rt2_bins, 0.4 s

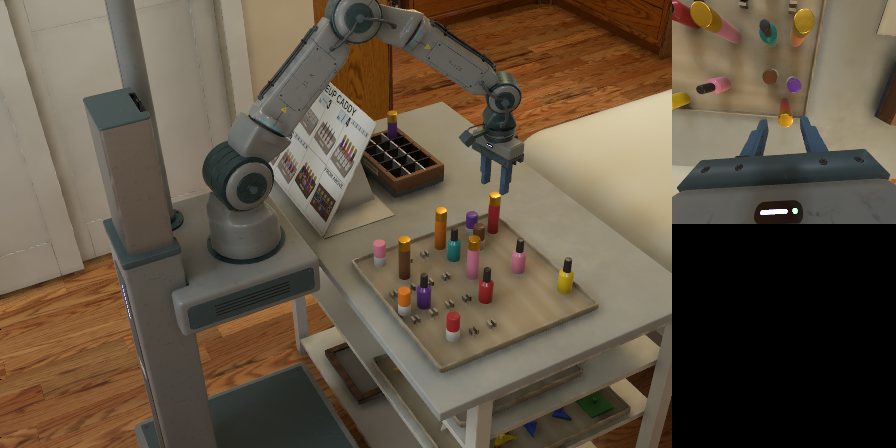R 627 -99 142, 0 0 -100, -18 98 0, 46. Camera -311 -1344 1161, 33 74 -59, 90 -44 -5

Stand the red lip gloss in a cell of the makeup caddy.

0 130 130 117 128 128 128 149
